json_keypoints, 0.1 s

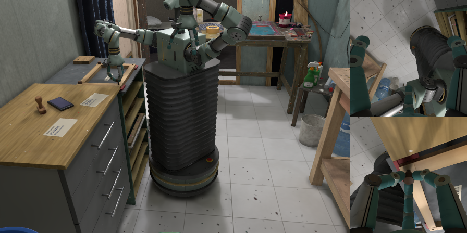R 457 -25 979, 1 1 -100, -9 -100 -1, 15, tips 0 -15 144, 14 8 145, -13 8 145. L 274 360 1210, 0 0 -100, 68 -74 0, 142, tips 0 82 147, 71 -41 147, -71 -41 147. Base. Camera 1113 1346 1599, -53 -68 -51, -78 62 -2
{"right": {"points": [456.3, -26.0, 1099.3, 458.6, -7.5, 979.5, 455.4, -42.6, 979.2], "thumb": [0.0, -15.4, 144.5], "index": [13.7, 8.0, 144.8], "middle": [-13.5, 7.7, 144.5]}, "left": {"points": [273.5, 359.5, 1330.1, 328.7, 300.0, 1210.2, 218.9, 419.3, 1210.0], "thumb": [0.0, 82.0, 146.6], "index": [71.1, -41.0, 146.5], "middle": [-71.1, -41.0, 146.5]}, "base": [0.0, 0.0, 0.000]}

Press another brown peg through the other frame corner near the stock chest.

{"right": {"points": [456.1, -26.4, 1096.4, 457.7, -15.3, 976.5, 455.9, -35.6, 976.3], "thumb": [0.0, 0.5, 135.6], "index": [-10.2, -3.3, 128.8], "middle": [9.5, -3.6, 129.5]}, "left": {"points": [273.3, 359.9, 1330.0, 328.6, 300.4, 1210.1, 218.8, 419.7, 1209.9]}, "base": [0.1, 0.0, 0.000]}
